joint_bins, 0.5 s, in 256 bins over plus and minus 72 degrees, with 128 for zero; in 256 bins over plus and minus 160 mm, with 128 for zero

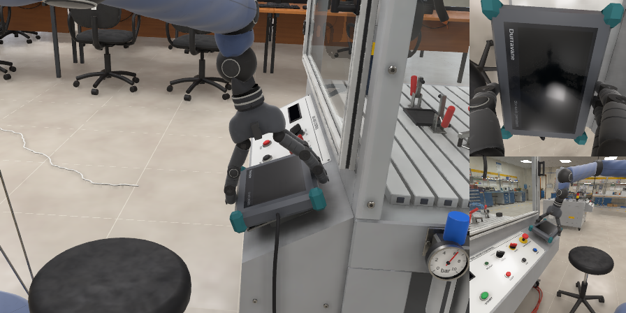R joints 98 27 -106 102 -71 -16 164, 841 -65 753, 35 0 -94, 94 1 35, 152, tips 0 -100 172, 15 95 176, -15 95 176. Torso joints 527. Camera 790 -1013 1196, -4 93 -38, 100 5 4

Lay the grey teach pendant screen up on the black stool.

128 128 128 128 128 128 128 255 128 145 133 128 117 131 128 115 132 128
